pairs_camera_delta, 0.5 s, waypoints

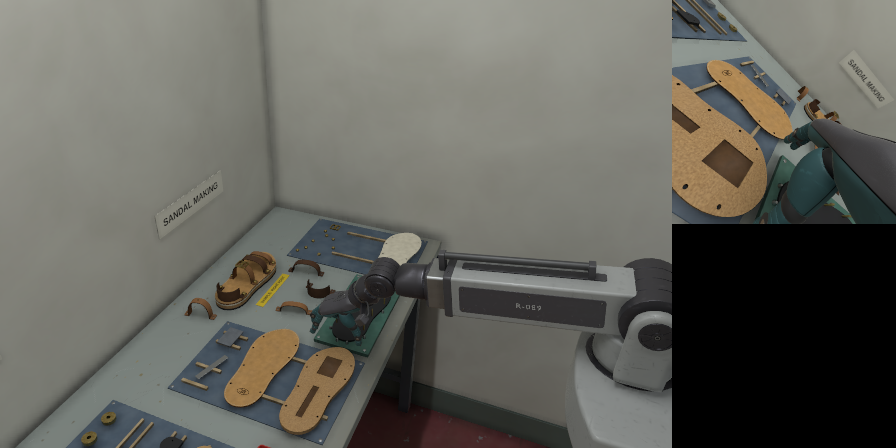R -1 263 1295, 3 82 57, -92 -21 34, 93, tips 15 -10 122, 23 104 119, 6 105 122, -9 32 78, -18 32 70. Base. Camera 1758, 0 -86 -51

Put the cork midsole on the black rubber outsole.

position x=-48 y=+75 z=-94 rotation rx=-4.3 ry=-0.7 rz=+1.7 thumb thumb_x=+0 thumb_y=+0 thumb_z=+0 index index_x=+0 index_y=+0 index_z=+0 middle middle_x=+0 middle_y=+0 middle_z=+0 ring ring_x=+0 ring_y=+0 ring_z=+0 little little_x=+0 little_y=+0 little_z=+0 | base forward=+0 left=+0 turn_left=+0.0
